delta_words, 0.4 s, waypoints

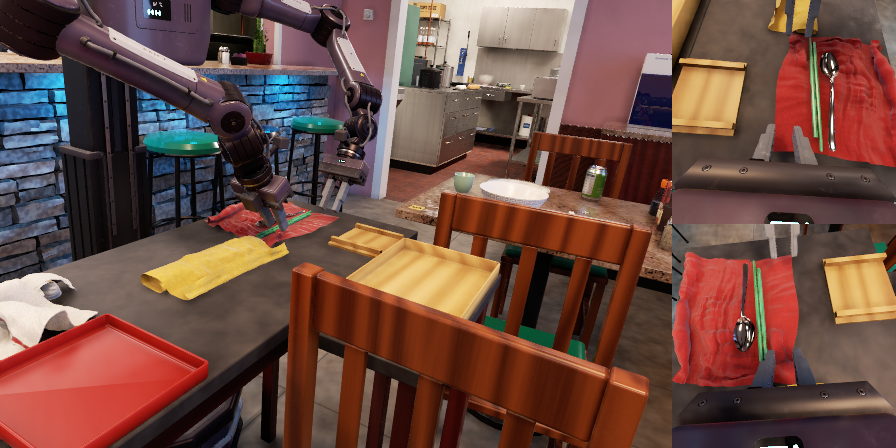R -97 337 950, 28 85 45, 86 -1 -51, 25. L 12 340 1106, -29 82 -49, -86 0 51, 25. Base. Camera 379, 3 33 94, 100 -8 0

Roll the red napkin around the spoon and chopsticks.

R left 1 down 23 near 1 tipaway 2 tipright 1 L down 20 away 1 tipnear 1 tipleft 1 B500500500
